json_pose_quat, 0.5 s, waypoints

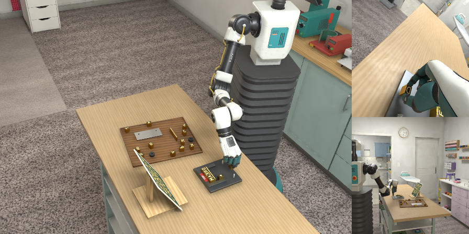R 545 -309 53, 1 1 -100, 94 33 1, 6, tips 15 32 124, 15 63 125, 6 44 69, -10 41 62, -21 40 55. Base. Camera 1662 -755 1204, -78 13 -61, 13 99 4
{"arm": {"position": [0.545, -0.309, 0.053], "rotation": [0.000, -0.579, -0.816, -0.005], "gripper": 0.006, "thumb": [0.015, 0.032, 0.124], "index": [0.015, 0.063, 0.125], "middle": [0.006, 0.044, 0.069], "ring": [-0.010, 0.041, 0.062], "little": [-0.021, 0.040, 0.055]}, "base": [0.000, 0.000, 0.000]}

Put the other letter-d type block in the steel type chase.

{"arm": {"position": [0.547, -0.327, 0.078], "rotation": [0.000, -0.745, -0.667, -0.003], "gripper": 0.000, "thumb": [0.018, 0.059, 0.113], "index": [0.020, 0.037, 0.114], "middle": [0.006, 0.044, 0.066], "ring": [-0.010, 0.041, 0.058], "little": [-0.021, 0.040, 0.052]}, "base": [0.000, 0.000, 0.001]}
